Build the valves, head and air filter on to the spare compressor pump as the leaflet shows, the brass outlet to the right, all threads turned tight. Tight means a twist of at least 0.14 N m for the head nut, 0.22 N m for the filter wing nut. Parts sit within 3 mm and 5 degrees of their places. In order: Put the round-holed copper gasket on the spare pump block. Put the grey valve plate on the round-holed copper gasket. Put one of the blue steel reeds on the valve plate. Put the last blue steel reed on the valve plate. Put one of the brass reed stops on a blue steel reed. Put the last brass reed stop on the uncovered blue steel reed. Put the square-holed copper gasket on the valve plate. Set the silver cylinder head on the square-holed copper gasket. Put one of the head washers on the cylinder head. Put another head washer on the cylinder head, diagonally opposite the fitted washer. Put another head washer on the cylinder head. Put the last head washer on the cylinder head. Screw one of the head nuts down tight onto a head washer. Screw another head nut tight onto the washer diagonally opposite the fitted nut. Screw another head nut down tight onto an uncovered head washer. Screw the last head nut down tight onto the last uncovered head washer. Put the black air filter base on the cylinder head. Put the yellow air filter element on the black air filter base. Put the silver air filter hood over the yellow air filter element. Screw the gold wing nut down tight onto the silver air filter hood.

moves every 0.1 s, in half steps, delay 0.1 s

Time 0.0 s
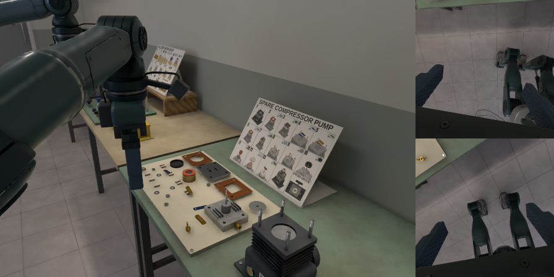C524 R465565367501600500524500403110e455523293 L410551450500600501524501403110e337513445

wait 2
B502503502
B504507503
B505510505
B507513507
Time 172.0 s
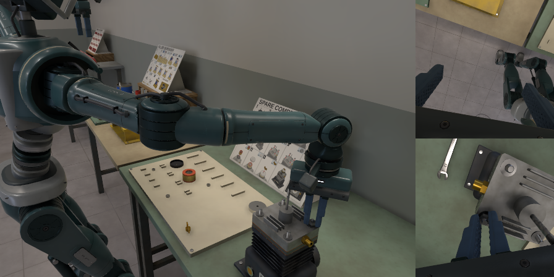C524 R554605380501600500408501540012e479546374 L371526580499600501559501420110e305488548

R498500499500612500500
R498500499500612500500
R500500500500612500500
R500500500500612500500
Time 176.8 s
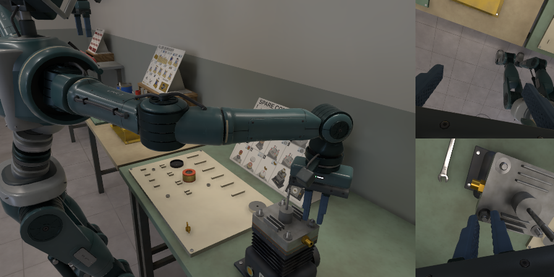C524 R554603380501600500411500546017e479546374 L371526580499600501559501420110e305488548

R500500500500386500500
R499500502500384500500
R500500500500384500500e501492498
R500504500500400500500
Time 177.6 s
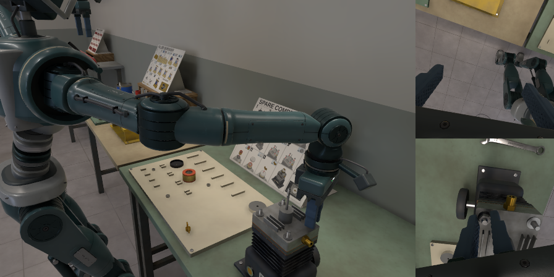C524 R554605380501600501438501421017e478546374 L371526580499600501559501420110e305488548

hold
hold
R500500500500500500483
hold
hold
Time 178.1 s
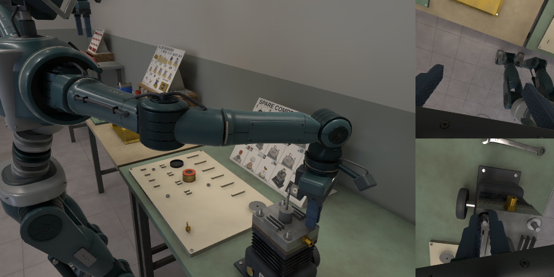C524 R554605380501600501438501421013e479546374 L371526580499600501559501420110e305488548

hold
R500500500500524500500
R500500500500566500500
R500500500500600500500
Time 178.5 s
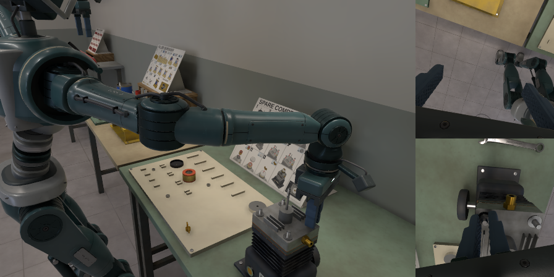C524 R554605380501600501429501429012e479546374 L371526580499600501559501420110e305488548

R500500500500612500500
R500500500500612500500
R500500500500612500500
R500500500500612500500
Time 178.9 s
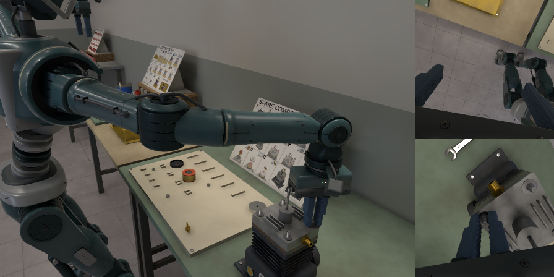C524 R554605380501600500400501490012e479546374 L371526580499600501559501420110e305488548

R500500500500612500500
R500500500502612501500
R500500500502612501500
R500500500500612500500
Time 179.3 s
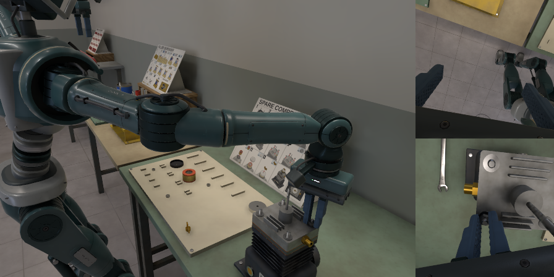C524 R554605380501600501431500572012e479547374 L371526580499600501559501420110e305488548

R500500500500614500500
R500500500500612500500
R500500500500612500500
R500500500500612500500e501492498
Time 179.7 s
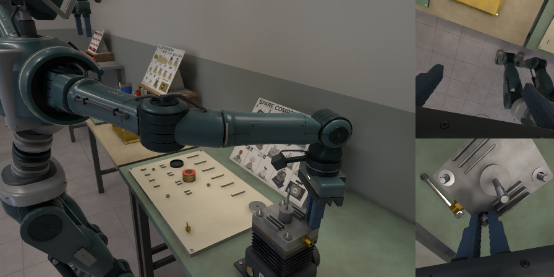C524 R554605380501600501504499600012e479547374 L371526580499600501559501420110e305488548

R500500500500614500500
R500500500500614500500
R500500500499612502500
R500500500499612502500
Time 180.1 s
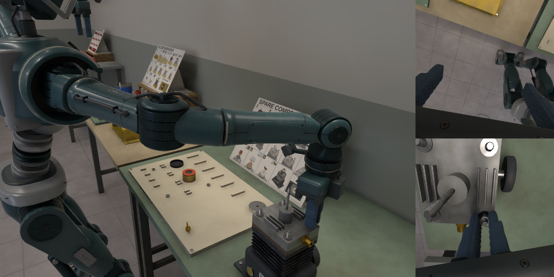C524 R554605380501600501575499566012e479546374 L371526580499600501559501420110e305488548

R500500500500612500500
R500500500500612500500
R500500500500612500500
R500500500500612500500
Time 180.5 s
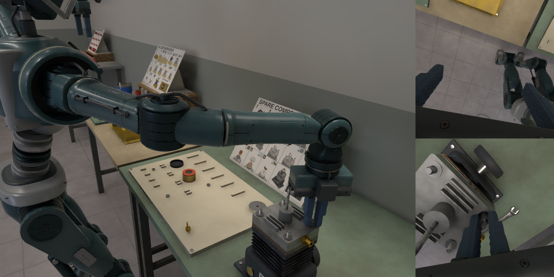C524 R554605380501600500600499492012e479546374 L371526580499600501559501420110e305488548

R500500500500612500500
R500500500500614500500
R500500500500614500500
R500500500500588500500
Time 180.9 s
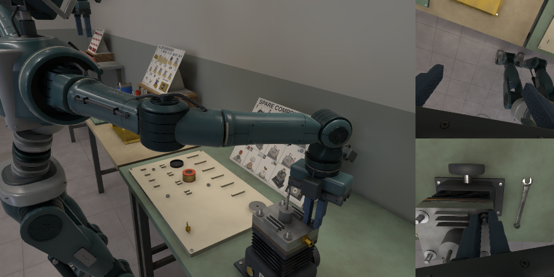C524 R554605380501600500563500422012e479547374 L371526580499600501559501420110e305488548

R500500500500546500500
hold
hold
hold
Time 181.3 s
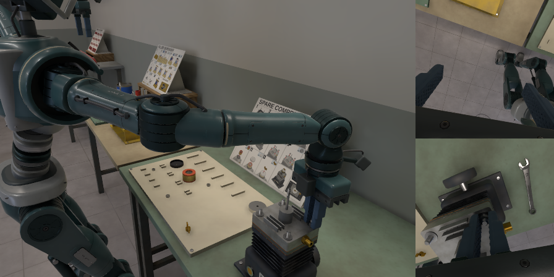C524 R554605380501600500537500407012e479547374 L371526580499600501559501420110e305488548

R500500500500500500510
R500500500500500500505
hold
hold
R500496500500492500500
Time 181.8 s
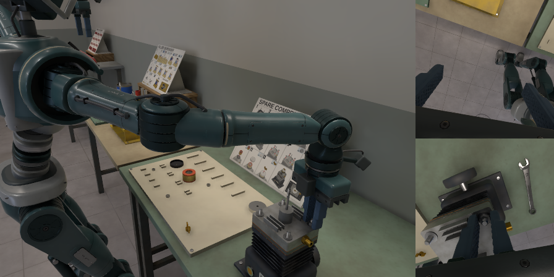C524 R554605380501600500537500407017e479547374 L371526580499600501559501420110e305488548

R500488500500476500500
R500484500500448500500
R500490500500416500500
R500498500500394500500
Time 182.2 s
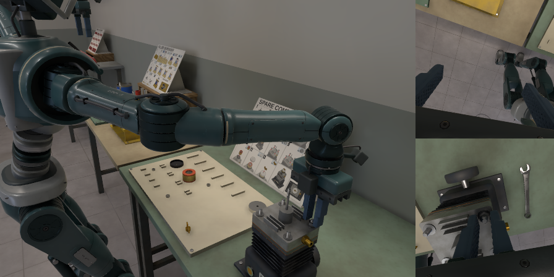C524 R554604380501600500548500412017e479546374 L371526580499600501559501420110e305488548

R500502500500386500500
R500500500500384500500
R500500500500384500500e501490498
R500500500500384500500
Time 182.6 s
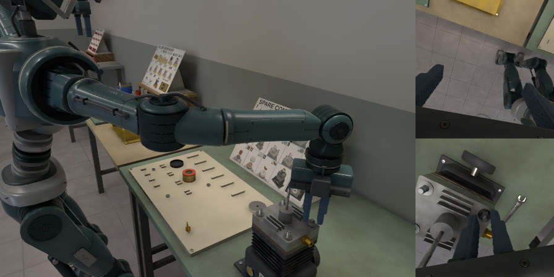C524 R554603380501600501597499478017e479546374 L371526580499600501559501420110e305488548

R500500500500386500500
R500500500500384500500
R500500500500384500500
R500500500500384500500
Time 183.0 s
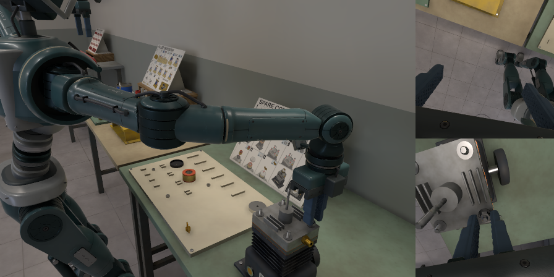C524 R554603380501600500582499557017e479545374 L371526580499600501559501420110e305488548

R500500500500386500500
R500500500500386500500
R500500500500386500500
R500500500500384500500
